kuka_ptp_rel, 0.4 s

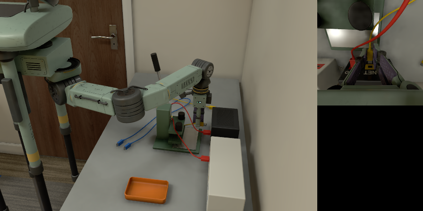R joints 37 100 -88 95 -80 92 -122, 747 106 67, 0 0 -100, -1 100 0, 14. Torso joints 618. Base. Camera 782 -1019 815, -15 84 -51, 98 18 -1

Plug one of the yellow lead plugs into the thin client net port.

PTP_REL {A1 -0.35, A2 -0.28, A3 -0.34, A4 -0.64, A5 -0.32, A6 -0.20, A7 -0.34}
GRIP(0.2)
